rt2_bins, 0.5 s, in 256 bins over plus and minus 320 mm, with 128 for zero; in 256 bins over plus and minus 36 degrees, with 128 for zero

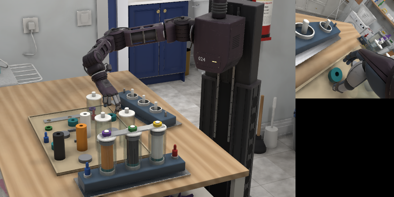R 534 -199 61, 0 0 -100, 18 98 0, 63, tips 13 2 104, 20 77 105, 5 77 105, -8 34 56, -18 33 50. Base. Camera 1896 990 847, -74 -55 -38, -60 80 1

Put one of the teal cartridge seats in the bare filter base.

0 128 128 123 128 128 128 91 128 130 128 128 125 128 128 126 128 128 128 128 128 128 128 128 128 128
